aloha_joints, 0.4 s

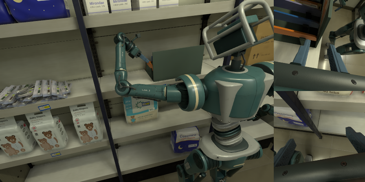R joints -55 17 28 123 63 -45 131, 223 -356 791, 60 23 -77, 35 -94 0, 110. L joints 88 67 -37 85 -49 116 -44, 380 334 1315, 0 -71 -71, -100 0 0, 40. Torso joints 449. Base. Camera -514 534 1595, 87 -11 -48, -18 -98 -9
[1.527, 1.161, -0.648, 1.477, -0.848, 2.016, -0.765, 0.36, -0.957, 0.298, 0.483, 2.142, 1.103, -0.783, 2.288, 1.00, 0.449, 0.000, 0.000, 0.000]

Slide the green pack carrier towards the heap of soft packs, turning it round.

[1.516, 1.158, -0.647, 1.531, -0.841, 1.972, -0.731, 0.36, -0.954, 0.299, 0.480, 2.134, 1.106, -0.779, 2.282, 1.00, 0.451, 0.000, 0.000, -0.001]
